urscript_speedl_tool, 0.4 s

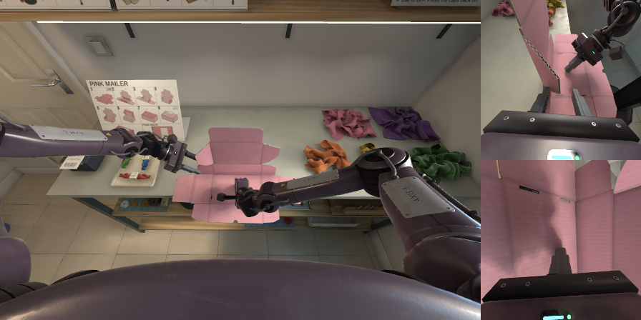R -15 696 350, -21 72 66, -1 -68 73, 0. L -167 586 386, 77 63 -3, -8 6 -99, 44. Base. Head 0 54. Camera 1562, 0 82 58, 100 0 0

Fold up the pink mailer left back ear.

speedl(in_tool([0.000, 0.000, 0.000, 0.00, 0.00, 0.00]), a=5) # right
rq_move(255) # right
speedl(in_tool([-0.027, 0.108, 0.027, 0.30, -0.24, 0.69]), a=5) # left
rq_move(154) # left
set_base([0.000, 0.000, 0.000])
set_head([0.00, 0.00])
